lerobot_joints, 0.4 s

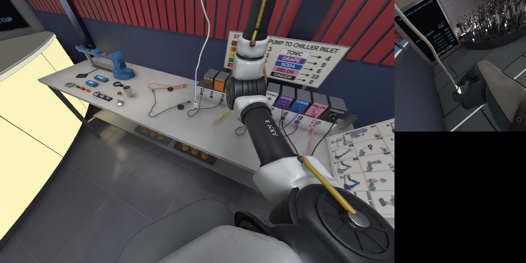R joints 83 22 100 56 -67 -103, 575 -266 758, 89 -8 46, 9 100 1, 3, tips 17 33 124, 16 57 126, 7 45 62, -10 44 56, -22 42 51. Torso joints 353. Base. Head -25 48. Camera 79 -38 600, 58 -28 -76, -42 -91 1
{"j1.pos": 83.3, "j2.pos": 22.3, "j3.pos": 100.0, "j4.pos": 55.8, "j5.pos": -66.8, "j6.pos": -103.3, "grip.pos": 3, "thumb_x.pos": 17.3, "thumb_y.pos": 32.8, "thumb_z.pos": 123.7, "index_x.pos": 15.8, "index_y.pos": 57.4, "index_z.pos": 125.7, "middle_x.pos": 6.7, "middle_y.pos": 44.8, "middle_z.pos": 62.5, "ring_x.pos": -10.0, "ring_y.pos": 43.6, "ring_z.pos": 55.6, "little_x.pos": -21.7, "little_y.pos": 41.8, "little_z.pos": 50.8, "t1.pos": 352.7, "forward.pos": 0.0, "left.pos": 0.0, "turn_left.pos": 0.0, "pan.pos": -25.0, "tilt.pos": 48.0}

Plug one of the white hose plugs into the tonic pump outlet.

{"j1.pos": 83.3, "j2.pos": 22.6, "j3.pos": 100.1, "j4.pos": 55.9, "j5.pos": -66.7, "j6.pos": -103.2, "grip.pos": 0, "thumb_x.pos": 18.2, "thumb_y.pos": 47.1, "thumb_z.pos": 119.0, "index_x.pos": 18.2, "index_y.pos": 42.5, "index_z.pos": 120.2, "middle_x.pos": 6.7, "middle_y.pos": 44.6, "middle_z.pos": 63.0, "ring_x.pos": -10.1, "ring_y.pos": 43.7, "ring_z.pos": 55.3, "little_x.pos": -21.2, "little_y.pos": 41.8, "little_z.pos": 51.1, "t1.pos": 352.7, "forward.pos": 0.2, "left.pos": 0.1, "turn_left.pos": 0.0, "pan.pos": -25.0, "tilt.pos": 48.0}
